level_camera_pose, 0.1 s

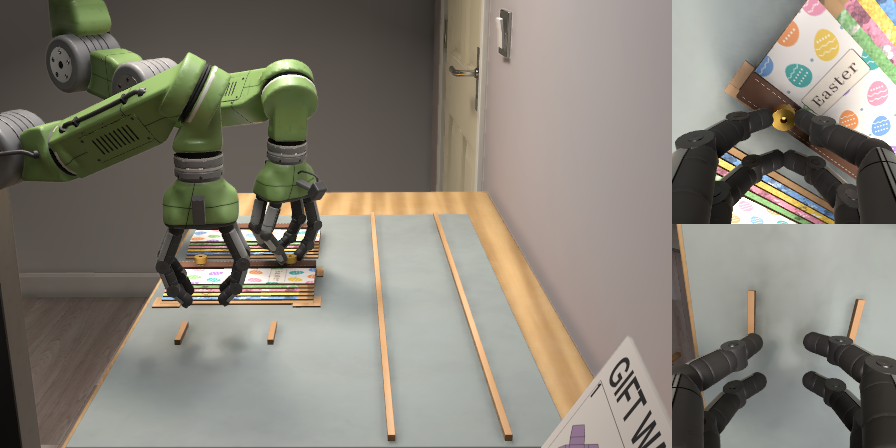R -170 406 1019, 0 100 0, 100 0 9, 32, tips 18 -24 147, 18 24 146, -18 23 146, -18 -23 146. L -87 440 1274, -6 100 8, -79 0 -61, 15, tips 19 15 146, 18 -16 146, -18 -6 143, -18 6 143. Base. Camera 1289, 0 30 95, 100 1 0
R458601505500600500600500509032t500500500i500500500m500500500r500500500 L478610569494600508421500439015t500500500i500500500m500500500r500500500 B500500500

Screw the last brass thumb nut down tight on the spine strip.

R458601505500600500600500509031 L478610568493599507432500426016t500502500m500498500r500502500
